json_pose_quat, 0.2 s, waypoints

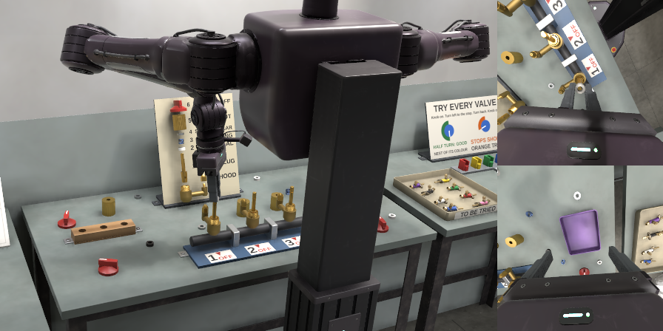R 395 -386 174, 0 0 -100, -10 -100 0, 110. L 264 115 155, -8 -9 -99, -80 60 1, 19. Base. Camera -1121 741 896, 82 -42 -40, -43 -90 6
{"right": {"position": [0.395, -0.386, 0.174], "rotation": [0.001, 0.999, -0.049, -0.001], "gripper": 0.110}, "left": {"position": [0.264, 0.115, 0.155], "rotation": [0.056, 0.449, -0.891, 0.025], "gripper": 0.019}, "base": [0.000, 0.000, 0.000]}

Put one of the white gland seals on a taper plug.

{"left": {"position": [0.262, 0.116, 0.149], "gripper": 0.015}}
